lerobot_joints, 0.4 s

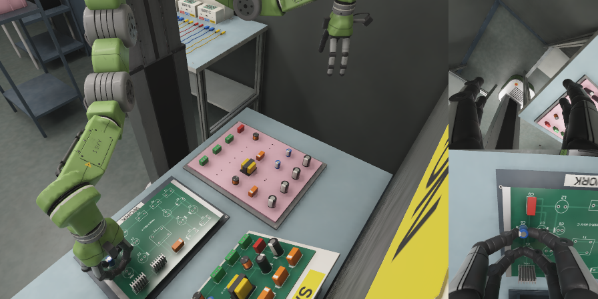R joints 45 16 27 54 139 119 -2, 432 -546 28, 0 0 -100, -11 99 0, 9, tips 18 -12 145, 18 13 146, -18 5 145, -18 -5 145. L joints 14 -17 78 57 106 164 -138, 473 293 192, 0 0 -100, 64 -77 0, 126, tips 18 74 147, 18 -74 147, -18 -74 147, -18 74 147. Torso joints 821. Base. Camera 829 -576 682, -49 50 -71, 73 68 -3
{"right_j1.pos": 44.8, "right_j2.pos": 15.9, "right_j3.pos": 26.6, "right_j4.pos": 54.4, "right_j5.pos": 139.4, "right_j6.pos": 119.4, "right_j7.pos": -1.9, "right_grip.pos": 7, "right_thumb_x.pos": 18.0, "right_thumb_y.pos": -11.7, "right_thumb_z.pos": 145.2, "right_index_x.pos": 18.4, "right_index_y.pos": 13.1, "right_index_z.pos": 145.8, "right_middle_x.pos": -18.4, "right_middle_y.pos": 4.6, "right_middle_z.pos": 144.9, "right_ring_x.pos": -18.4, "right_ring_y.pos": -4.6, "right_ring_z.pos": 145.0, "left_j1.pos": 14.0, "left_j2.pos": -16.9, "left_j3.pos": 78.3, "left_j4.pos": 56.9, "left_j5.pos": 105.7, "left_j6.pos": 164.1, "left_j7.pos": -138.3, "left_grip.pos": 100, "left_thumb_x.pos": 18.4, "left_thumb_y.pos": 74.0, "left_thumb_z.pos": 146.6, "left_index_x.pos": 18.4, "left_index_y.pos": -74.1, "left_index_z.pos": 146.5, "left_middle_x.pos": -18.4, "left_middle_y.pos": -74.1, "left_middle_z.pos": 146.5, "left_ring_x.pos": -18.4, "left_ring_y.pos": 74.1, "left_ring_z.pos": 146.5, "t1.pos": 820.8, "forward.pos": 0.0, "left.pos": 0.0, "turn_left.pos": 0.0}

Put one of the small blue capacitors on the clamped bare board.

{"right_j1.pos": 44.8, "right_j2.pos": 15.9, "right_j3.pos": 26.5, "right_j4.pos": 54.4, "right_j5.pos": 139.5, "right_j6.pos": 119.4, "right_j7.pos": -1.8, "right_grip.pos": 11, "right_thumb_x.pos": 18.0, "right_thumb_y.pos": -14.7, "right_thumb_z.pos": 145.8, "right_index_x.pos": 18.4, "right_index_y.pos": 15.9, "right_index_z.pos": 146.4, "right_middle_x.pos": -18.4, "right_middle_y.pos": 7.0, "right_middle_z.pos": 145.4, "right_ring_x.pos": -18.4, "right_ring_y.pos": -7.1, "right_ring_z.pos": 145.5, "left_j1.pos": 14.0, "left_j2.pos": -16.9, "left_j3.pos": 78.3, "left_j4.pos": 56.9, "left_j5.pos": 105.7, "left_j6.pos": 164.1, "left_j7.pos": -138.3, "left_grip.pos": 100, "left_thumb_x.pos": 18.4, "left_thumb_y.pos": 74.0, "left_thumb_z.pos": 146.6, "left_index_x.pos": 18.4, "left_index_y.pos": -74.1, "left_index_z.pos": 146.5, "left_middle_x.pos": -18.4, "left_middle_y.pos": -74.1, "left_middle_z.pos": 146.5, "left_ring_x.pos": -18.4, "left_ring_y.pos": 74.1, "left_ring_z.pos": 146.5, "t1.pos": 820.7, "forward.pos": 0.0, "left.pos": 0.0, "turn_left.pos": 0.0}
